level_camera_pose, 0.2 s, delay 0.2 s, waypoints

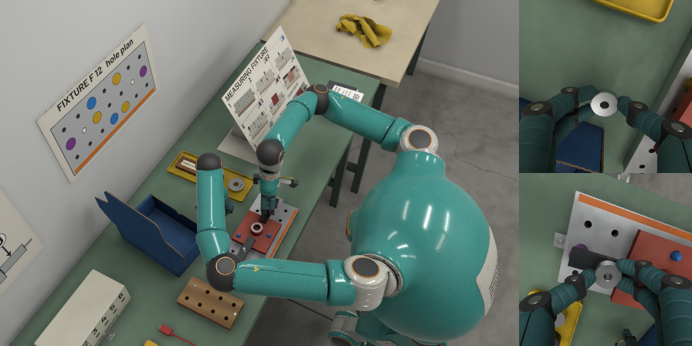R 20 1190 800, 0 100 -3, -10 -3 -99, 21, tips 0 -18 145, 12 19 146, -12 19 146. L -144 1221 788, -1 100 0, 97 1 -23, 21, tips 0 20 145, 12 -18 147, -12 -18 147. Base. Camera 1272, -1 79 61, 100 1 0
R505797450500600497490497401021t500500500i500500500m500500500 L464805447499600500597501477021t500500500i500500500m500500500 B500500500

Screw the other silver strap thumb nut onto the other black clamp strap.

R505798450500600497490497401006t500511496i500490497m500490496 L468796441500600500599500489006t500491497i500507498m500508497
